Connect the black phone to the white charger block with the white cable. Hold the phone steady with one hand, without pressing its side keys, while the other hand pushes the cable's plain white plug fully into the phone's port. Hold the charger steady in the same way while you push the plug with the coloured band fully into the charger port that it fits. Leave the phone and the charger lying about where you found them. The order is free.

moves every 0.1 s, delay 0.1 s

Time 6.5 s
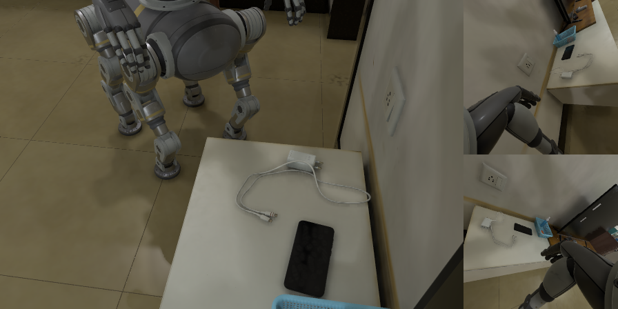C544 R447601419500600500560500420081t513490603i518589604m503590605r489590602l476588586e373564487 L525616492500600500440500580081t513510603i518411604m503411605r489410602l476412586e494581588

hold
R500504500 L499504501e494499499
R499512501501500501500e499503499 L499511502501500501500e485501497
R499521501e498506499 L498520502e479503495
R499526501501500501500e499508499 L499525501501500501500e479505494
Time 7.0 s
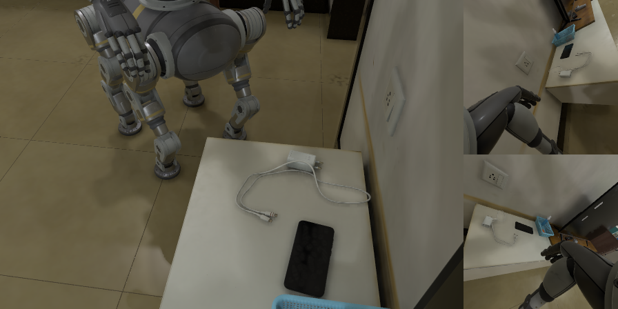C544 R447606419499600501560502420081t513490603i518589604m503590605r489590602l476588586e373565487 L524621493499600501440498580081t513510603i518411604m503411605r489410602l476412586e489581587

R498531502502500501500e499509499 L500527500e478504492
R496533505504500502500e500509499 L499526501501500500500e475502490
R495533507505500504500e501510499 L496527505503500502500e481502493
R495528507504500504500e501509499 L494525507503500503500e491503498
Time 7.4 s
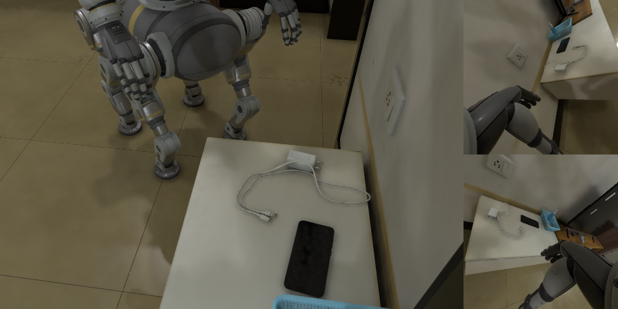C544 R445620421495600507560508420081t513490603i518589604m503590605r489590602l476588586e373569487 L523633494497600504440495580081t513510603i518411604m503411605r489410602l476412586e480583584

R496520505503500502500e500507499 L495519507503500502500e497505501
R498510502e499505499 Le498505501
hold
L500500500
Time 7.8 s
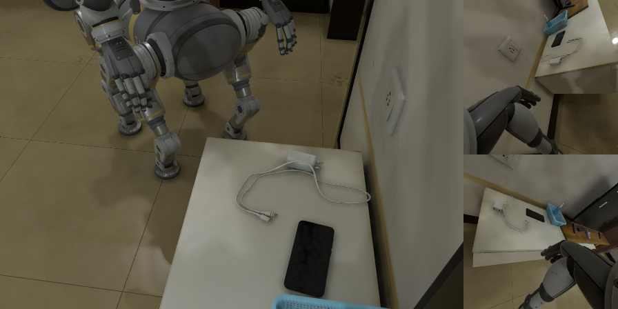C544 R444625422493599509560511421081t513490603i518589604m503590605r489590602l476588586e373571486 L522637496496600507440492580081t513510603i518411604m503411605r489410602l476412586e479584584

hold
hold
hold
Ri499500500m500496500r500499500
Ri498500500m500476497r500485501l500495502
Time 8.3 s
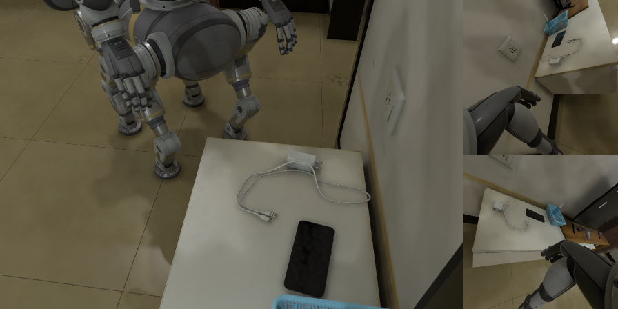C544 R444625423493599509560511421081t513490603i518589604m503589605r489590602l476588586e373571487 L522637496496600506440492580081t513510603i518411604m503411605r489410602l476412586e479584584

Ri496500500m501455480r501459492l503472506
Ri496500500m502455466r502447467l506450491 L500500500
Rm501472462r502462457l506452467
Rr501484466l502473462
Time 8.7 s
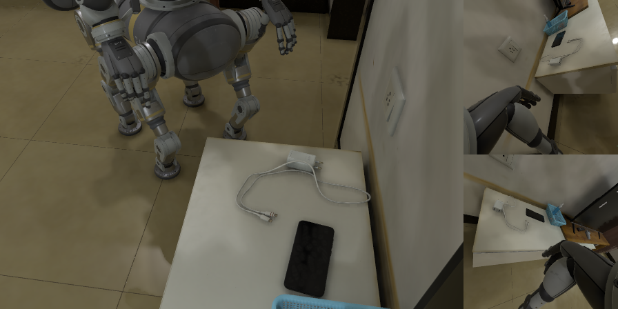C544 R444625423493599509560511421061t513490603i513588604m505539574r491536574l481538578e373571487 L522637496496600507440492580081t513510603i518411604m503411605r489410602l476412586e479584584

Rl501494474
Rm500499497r500499494l501501490
Rr500500498l501500498 Lt501496501
Rr500500498l500500498 Lt503483501
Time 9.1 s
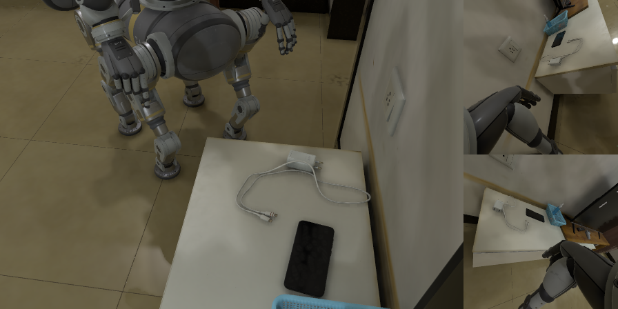C544 R444625423493599509560511421060t513489603i513588604m505536563r491533558l482532552e373571487 L522637496496600507440492580081t513510604i518411604m503411605r489410602l476412586e479584584

Rr500500498 Lt504475502
Lt504463500
Rl500500499 Lt504462494
Lt505459484
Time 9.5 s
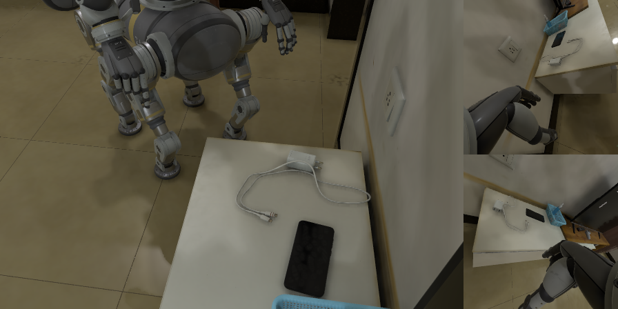C544 R444625423493599509560511421060t513489603i513588604m505536563r491533556l482532551e373571487 L522637496496600507440492580050t517473605i518411604m503411605r489410602l476412586e479584584

Lt505462476
Lt505469474
Lt503482481
hold
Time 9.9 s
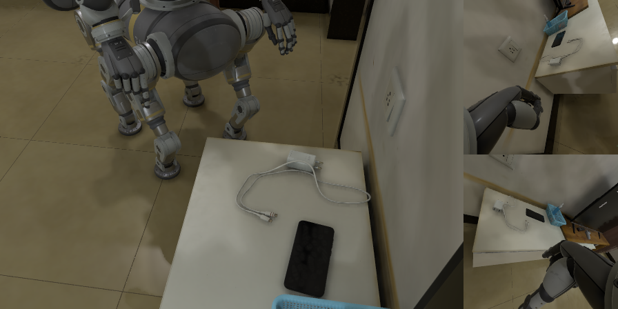C544 R444625423493599509560511421060t513489603i513588604m505536563r491533556l482532550e373571487 L522637496496600507440492580009t524433578i518411604m503411605r489410602l477412586e479584584

Lt500497495
hold
hold
hold
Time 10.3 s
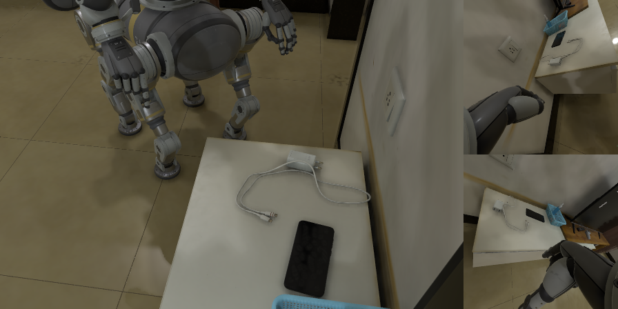C544 R444625423493599509560511421060t513489603i513588604m505536563r491533556l482532550e373571487 L522637496496600507440492580008t525431576i518410604m503411605r489410602l476412586e479584584

R499502498500502501500 Lt498499498
R498507494500504501500
R496512489500507500500
R495517485500511499500
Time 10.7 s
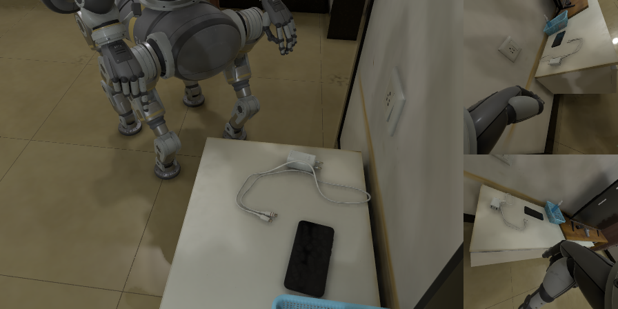C544 R443629419494599510553512416060t513489603i513588604m505536563r491533556l482532550e374574486 L522637496496600507440492580009t524432576i517410604m503411605r489410602l476412586e479584584

R496523482500514500500
R497529480501516500500
R499533479502518499500
R503537479502519499500
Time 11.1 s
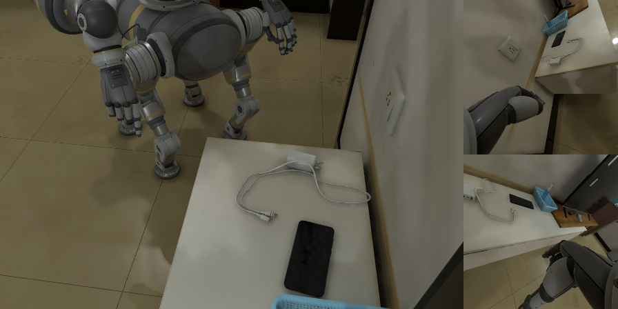C544 R442640412497599513535513407060t513489603i513588604m505536563r491533556l482532550e382586486 L522637496496600507440492580009t524432576i517410604m503411605r489410602l476412586e479584584

R509540479502519500500e533535493
R516543479502519500500e538535489
R524543480502519499500e544535487
R534542481503518499500e548534484
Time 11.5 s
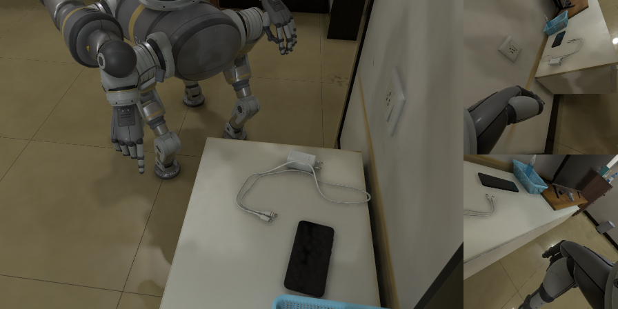C544 R449657403502599516508516402060t513489603i513588604m505536563r491533556l482532550e398601482 L522637496496600507440492580009t524432576i517410604m503411605r489410602l476412586e479584584

R543539482502516500500e552531480
R551534482501513501500e555526477
R557527483501511501500e556521476
R561519483499509501500e556515475
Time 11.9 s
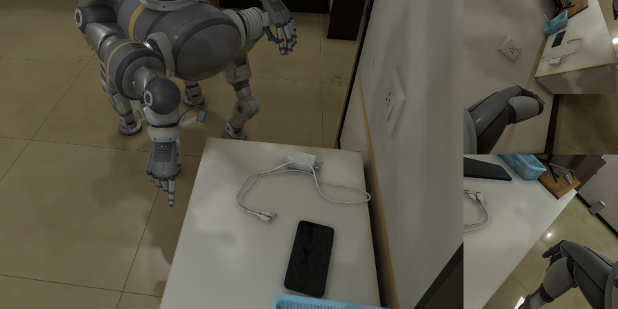C544 R470672395505598518487519403060t513489603i513588604m505536563r491533556l482532550e421612472 L522637496496600507440492580009t524432576i517410604m503411605r489410602l476412586e479584584

R563512484498507502500e555509475
R576505484496503499500e557505474
R500503498501499501500t500502501i506501501
Ri508500501
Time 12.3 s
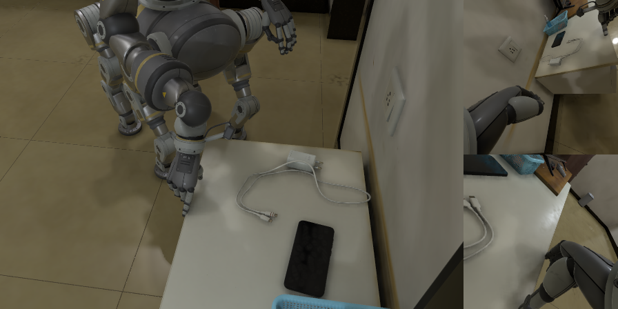C544 R473674393501599517474516405060t513490603i509587604m505536563r491533556l482532550e429614469 L522637496496600506440492580009t524432576i517410604m503411605r489410602l476412586e479584584

R501502498
R502501500i508501500
Ri509502501
Ri510502501
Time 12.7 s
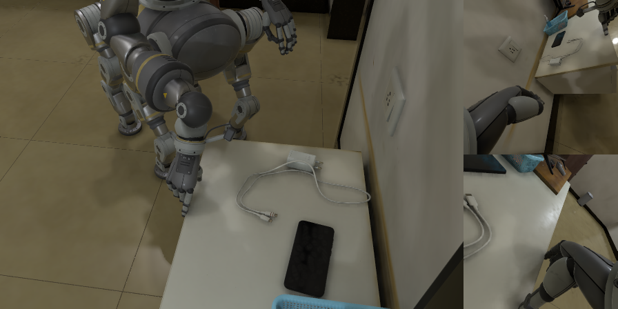C544 R473675393500598517475517405057t513492604i509586604m505536563r491533556l482532550e429614469 L522637496496600506440492580009t524432576i517410604m503411605r489410602l476412586e479584584

hold
Ri511502501
Rt500501501i510500501
R502492500t500506500i505497501
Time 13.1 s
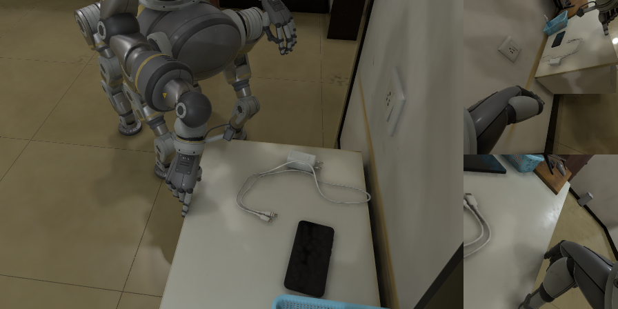C544 R473675393500599517475517405057t513492604i510587604m505536563r491533556l482532550e429614469 L522637496496600506440492580009t524432576i517410604m503411605r489410602l476412586e479584584

R501479500t500509497i503493499
R509472497499497498500t500511494i502489495
R519476496498497499500i500489490
R531486494497498500500i499490488
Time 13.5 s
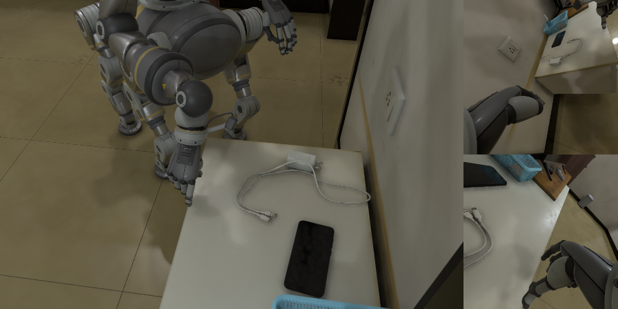C544 R479665392501599515478515404033t510510603i513573598m505537563r491533556l482532550e430614468 L522637496496600507440492580009t524432576i517410604m503411605r489410602l476412586e479584584

R538493492496499500500t502497492i500491491e519501482
R540497492495500500500i501491496e519499478
R540499492495500500500t499499489i502490499e522499480
R541500493496500499500t500503493i501495500e524498480 Lt499498498
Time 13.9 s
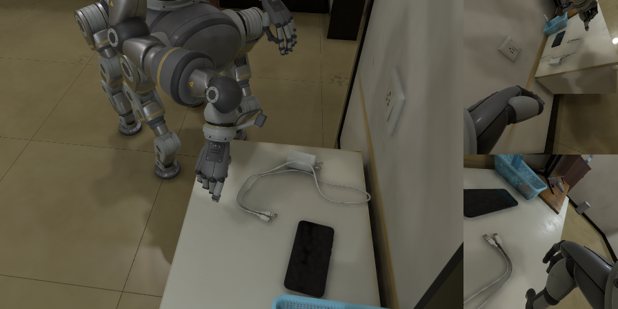C544 R494664388501600509478509403030t513507595i514563592m505536563r491533556l482532550e439614460 L522637496496600507440492580009t524432576i517410604m503411605r489410602l476412586e479584584

R541501492496500499500t500507495i500495500e525496478
R540504491496500500500t501510497i500497500e524494476
R539510492496499500500t501510499e525492474
R534513493t500504500e523490476
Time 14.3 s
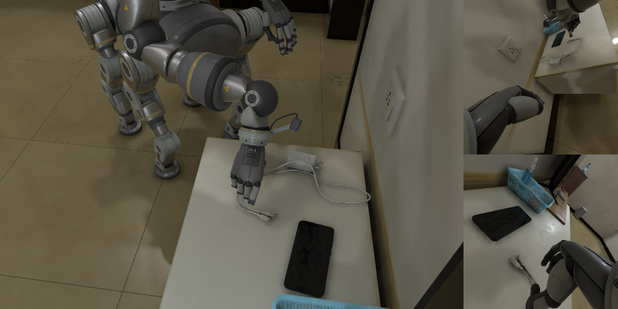C544 R511666384501600503478504402018t514516590i514558592m505536563r491533556l482532550e449612450 L522638496496600507440492580009t524431576i517410604m503411605r489410602l476412586e479584584

R528511494498500499500t500501500e521490481
R522509496498500499500t500501500e519493487
R517508497498500500500
R511505498t501504499i501495498m500500499r500501498l501500499
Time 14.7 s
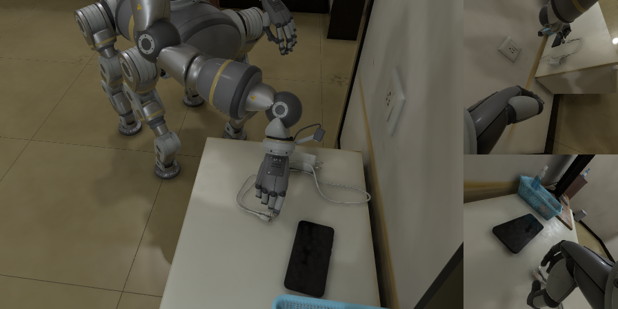C544 R521670382501600501478501402016t514519591i514558592m505536563r491533556l482532550e458608444 L522638496496600507440492580008t524431576i517410604m503411605r489410602l476412586e479584584

R506501499t500501500i500499500r500501499l501500500
Rt500503499i500498499
Rt500501500i499502501
hold
Rm500500501 L501500499
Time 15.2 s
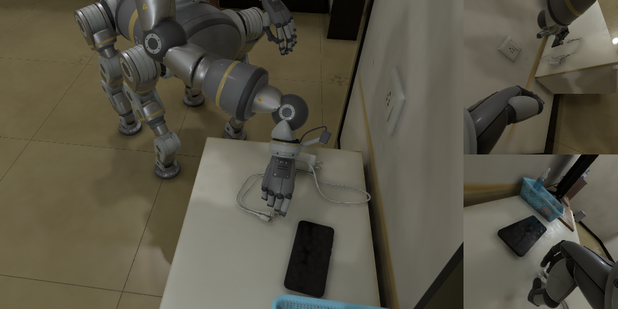C544 R522671382501600500478500402012t514522590i514556591m505536562r491534555l482533550e459608444 L522638496496600507440492580008t524431576i517410604m503411605r489410602l476412586e479584584

Ri500501500 L503501496499500498500e504504499
L507503491497499496500e508508498
L512505484495498493500e514514497
L516506476492498490500e519519494
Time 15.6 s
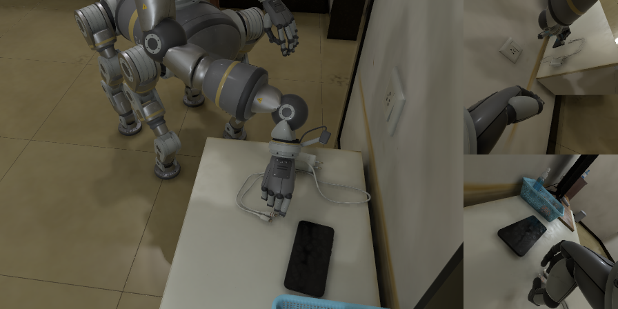C544 R522671382501600500478501402013t514522590i514558591m505536563r491534555l482533550e459608444 L525639492501600503439499579008t524431576i517410604m503411605r489410602l476412586e482588583

L520506469490499488500e524523492
L524504463487501486500e531526489
L526502457484502484500e538528487
L526499452482504483500e543529484
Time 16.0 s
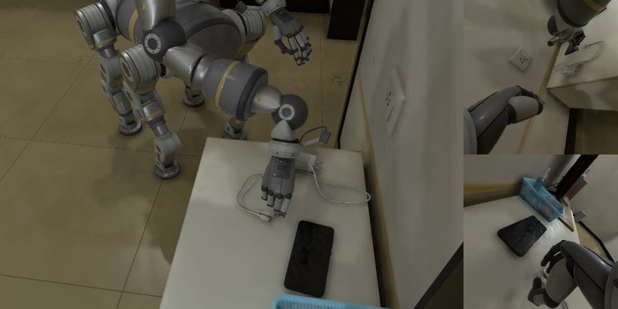C544 R522671382501600500478500402013t514522590i514558591m505536563r491534555l482533550e459608444 L536640476521596484441526577008t524431576i517410604m503410605r489410602l476412586e495599578

L524496447481508482500e547527480
L523494445480512482500e551525477
L521494446481515483500e555521475
L516497447483519485500e557517473
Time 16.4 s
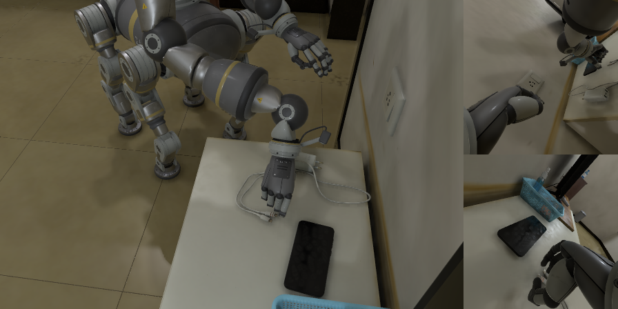C544 R522671382501600500478500402013t514522590i514558591m505536563r491534555l482533550e459608444 L545638455538582457461556573009t524431576i517410604m503410605r489410602l476412586e516610568

L501504447486526490500e555511470
L484516451492532498500e550507468
L478525460498534503500e546503467
L483530471503533505500e544499469
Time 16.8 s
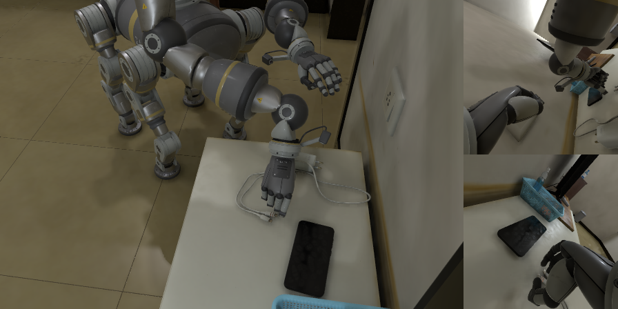C544 R522671382501600500478500402013t514522590i514558591m505536563r491534555l482533550e459608444 L542641433524569432496571570008t524431576i517410604m503410605r489410602l476412586e538613554

L491531482508529505500e542496471
L498532491511525504500e538493474
L505530498513521503500e533492477
L511525502513516503500e528491481
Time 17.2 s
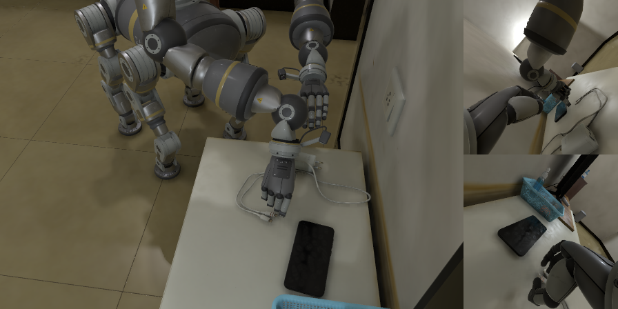C544 R522671382501600500478500402013t514522590i514558591m505536563r491534555l482533550e459608444 L538655426492578437522562575008t524431576i517410604m503410605r489410602l476412586e553611543

L512521504513512502500e524491484
L512515504510508501500
L509510504507505501500
L505505503
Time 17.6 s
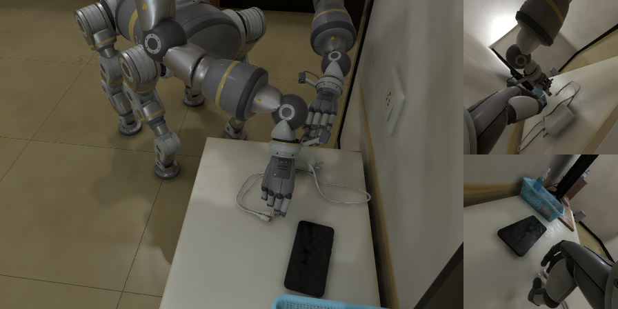C544 R522671382501600500478500402013t514522590i514558591m505536563r491534555l482533550e459608444 L543663428482587453533550580008t524431576i517410604m503410605r489410602l476412586e561608538

L502502501501501500500
hold
hold
hold
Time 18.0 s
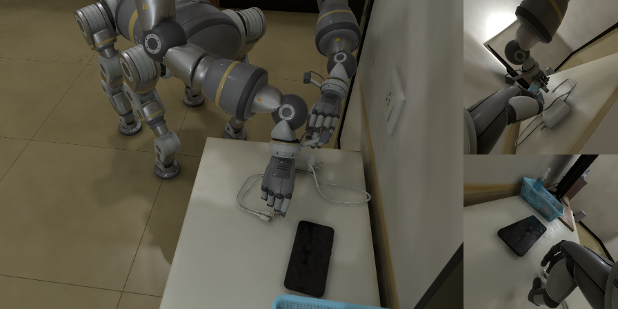C544 R522671382501600500478501402013t514522590i514558591m505536563r491534555l482533550e459608444 L544664429481587455534549580009t524431576i517410604m503410605r489410602l476412586e561607537

R499506499500501500500 L499507499
R498511497 L499515498
R498514496500502501500 L499519498
R497513496 L500519499
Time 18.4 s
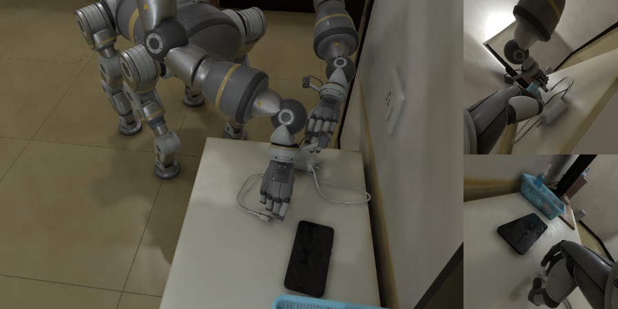C544 R521674381500600500477500403013t514522590i514558591m505536563r491534555l482533550e461608444 L544669428481587455534549580009t524431576i517410604m503410605r489410602l476412586e557609535

R494511498499501500500 L499519502
R490508500499501500500 L499519504
R488504502 L501519505
R488502502 L500523507m500505501
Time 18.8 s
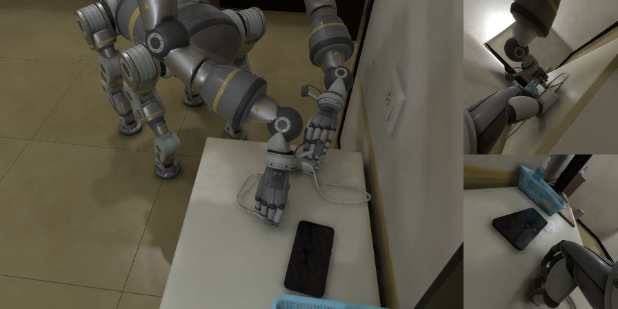C544 R518677381500600499475499403013t514522590i514557591m505536563r491534555l482533550e460608444 L544675429481586453534551579013t524431575i518406602m504404603r489408601l476412586e551611533

R489502501 L500525508t500499498m500506502
R492503500 L499526508
R495503498 L499526508
R497503497i499501501 L498524507
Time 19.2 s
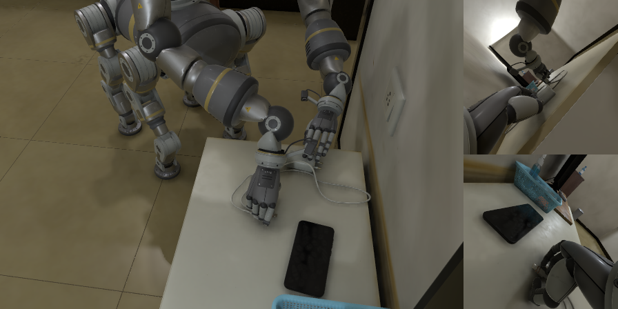C544 R514677381500600499475499403012t514522590i515557591m505536563r491534555l482533550e456609445 L544678430480584450533554577023t524430573i518396597m503393598r488407601l477412585e547613532

R499503497t500499501 L498522506
Ri499502502
hold
hold
Rt500503500i500498501
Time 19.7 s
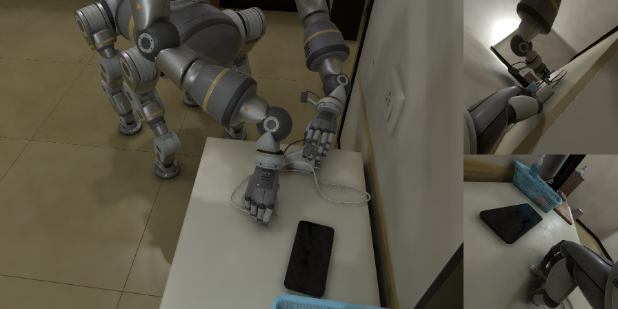C544 R514677381500600499475499403013t514521590i514557591m505536563r491534555l482533550e456609445 L544678430480583449532555577024t524430573i517395596m503392598r488407601l475412586e547613532

Rt500505500i500496500
R500503499i501495500
hold
Ri500496501
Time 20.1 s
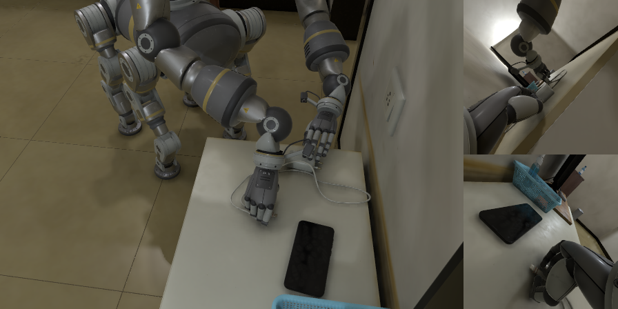C544 R514677381500600499475499403006t514526590i515552591m505536563r491534555l482533550e456609445 L544678430479583449532555577024t524430573i517395596m503392598r488407601l476412586e547613532

Rt500502500i500496501
Ri500496500
Rt500503500i500495500
Rt500503500
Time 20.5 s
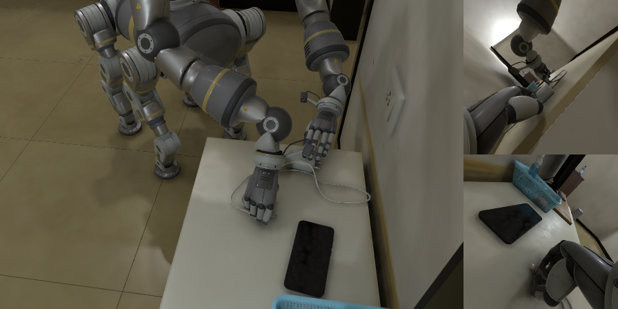C544 R514677380500600499475499403001t514528591i515548592m505536563r491534555l482533550e456609445 L544678430480583449532555577024t524430573i517395596m503392598r488407601l476413586e547613532

Rt501503499i501497499
Rt501503498m500500498r500500499l500500499
Rt501504498i501496498
Rr500500498l500500498
Rm500500499l500501499
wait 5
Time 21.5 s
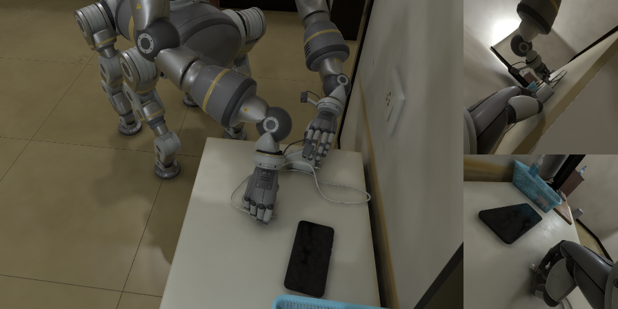C544 R514677381500600499475499403001t515529590i516547591m505536560r492534553l482533548e456609445 L544678430480583449532555577024t524430573i517395596m503392598r488407601l476413586e547613532

hold
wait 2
R501497499
R501491499m500500499l500500499
R500488499i500496498r500500499
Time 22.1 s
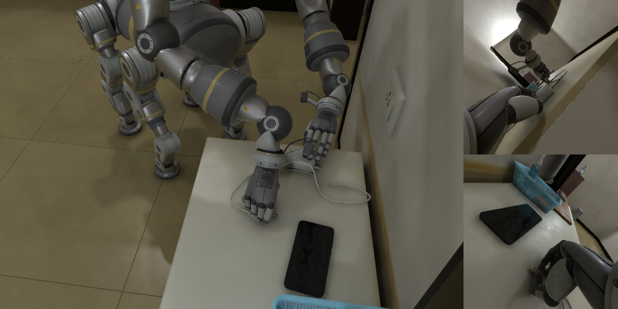C544 R514675381501600499475499403001t515528590i516547591m505536560r492534553l482534548e455609445 L544678430480583449532555577024t524430573i517395596m503392598r488407601l476413586e547613532

R500489499t501505498i501495498m500500498 L498520505509501498500
R500494499t501506497i501494497r500500498l500500499
Rt501507497m500500498r500501498
Rt501508497i501493497l500500498
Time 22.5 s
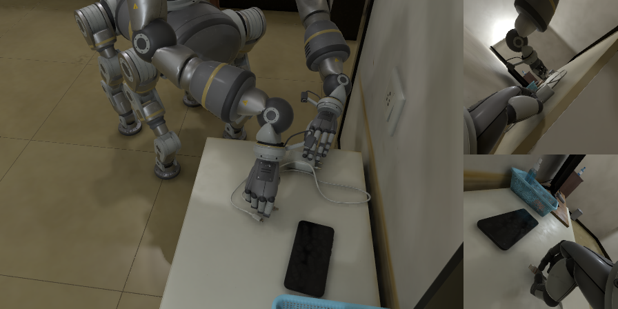C544 R514672381500600499475499403000t515528590i516547591m505536558r492534552l482534547e454609445 L544678430479584449532555577024t524430573i518395596m503392598r488407601l476413586e547613532

Ri501492496m500500498r500501498
Rt501509496l501501498
Rt501511495i502491495m500500498r500501498
R501503498t501512494i502490494
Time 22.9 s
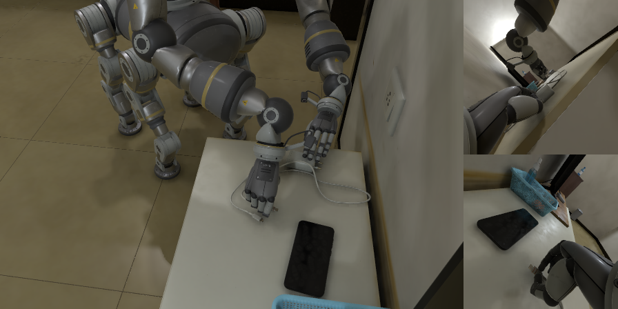C544 R514672381500600499475499403000t515529591i516546592m505536556r492535550l482534545e454609445 L544678430479584449532555577024t524430573i518395596m503392598r488407601l476413586e547613532

Rm500501498r500501498l500501499
R501503499l500500499
R501503499m500501498r500500498l500500499
Rl500500499
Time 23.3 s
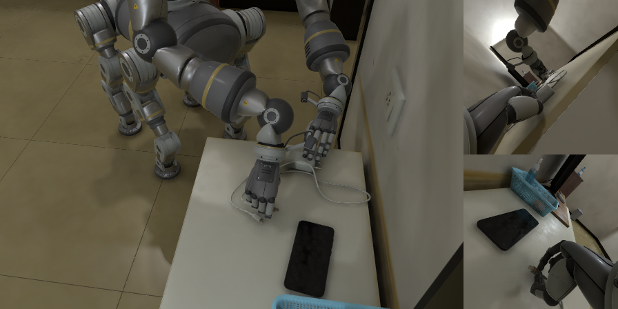C544 R514672380500600499475499403000t515529591i517546592m505537554r492536548l482535544e454609445 L544678430479584449532555577024t524430573i518395596m503392598r488407601l476413586e547613532

hold
L498521506
L498522506
L498523506
hold
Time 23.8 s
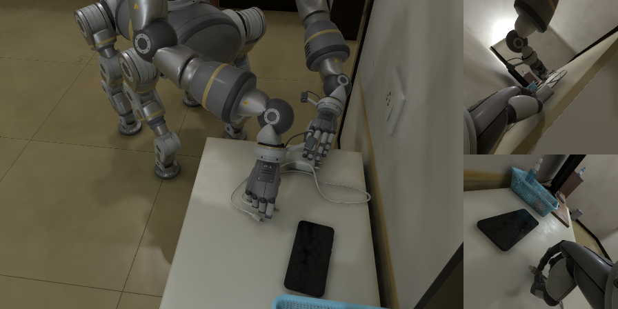C544 R514672380500600499475499403001t515529591i517546592m505538553r492536547l482535543e454609445 L544679430479583449532555577025t524430573i518394595m503391597r488406601l476413586e547613531

hold
R497500519502503499500
R494498538503506498500 L497523505
R492497549503507497500e477510524 L497523506
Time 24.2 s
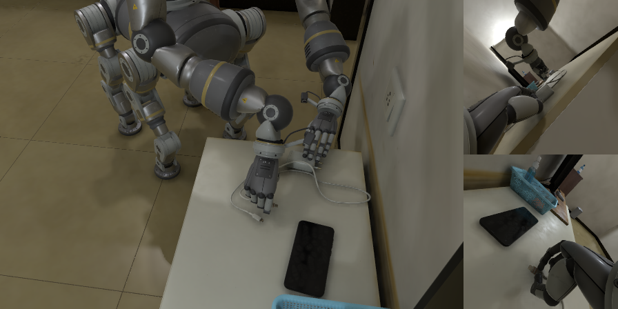C544 R513671388502600501471502404001t515529591i517546592m505538553r492536547l482535543e451611450 L544679430479583449532555577025t524430573i518394595m503391597r488406601l476413586e547613531

R493497551503508496500e476507519 L498524506
R497500553503507497500e483507523
R504503552502505498500e491505521
R511507547e500503514 L498524505
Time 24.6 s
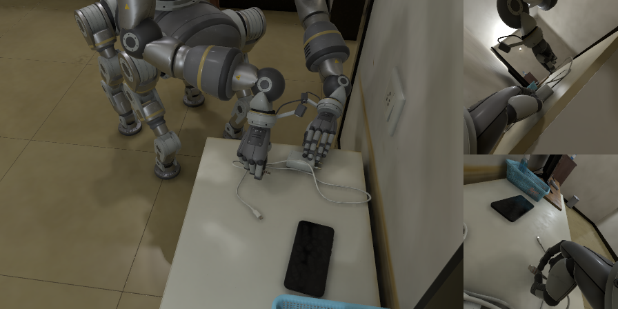C544 R512670411507600504462506408001t515529591i517546592m505538553r492536547l482535543e444614459 L544679430479583448532556576026t524430573i518393594m503390597r488405600l476413586e546613531

R516510539501501500500e508503512 Lt499501501
R519510527
R518509514 Lt500501500
R515507503 L497524506t501499500
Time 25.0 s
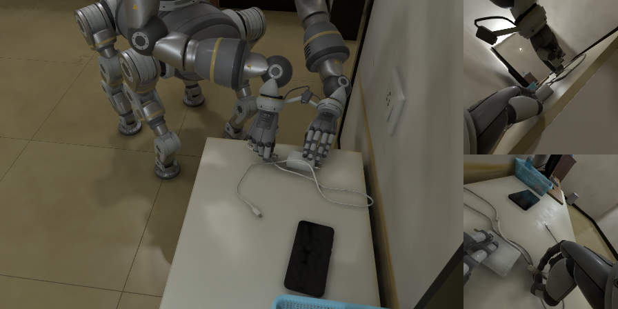C544 R519673423508600504462507408001t515529591i517546592m505538553r492536547l482535543e448615463 L544679430479583448532556576027t523431574i518393594m503390596r488405600l476413586e546613531

R512506498
Lt500499500
R503502498 Lt499500499
Lt499501501
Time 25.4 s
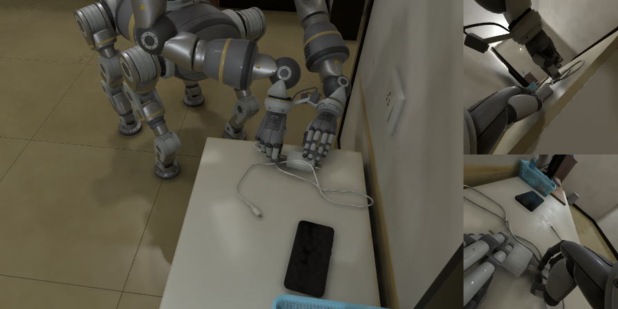C544 R522674423508600504462507408001t515529591i517546592m505538553r492536547l482535543e452615463 L544679430479583448532556576027t523430574i518393594m503390596r488405600l476413586e546613531

hold
Rt503512493 Lt499502503
R501502499501500501500 Lt499503504
R503502498501499502500 Lt499504505
R503502498501499502500 Lt499504505
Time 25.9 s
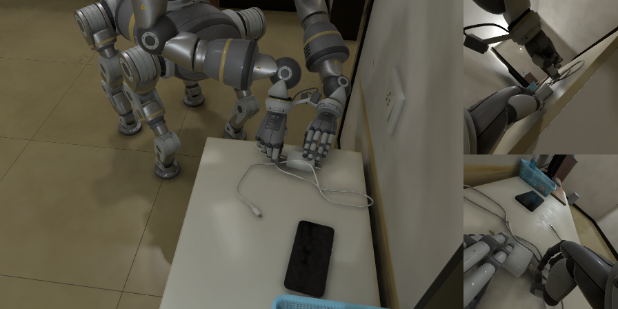C544 R522674423506600505462507408001t516529591i517546592m505538553r492536547l482535543e453615463 L544679430479583448532556576029t522433578i518393594m503390596r488405600l476413586e546613531

R502503499 Lt499503505
R501503499
Lt500501503
R501502499 L497525505t500501503
hold
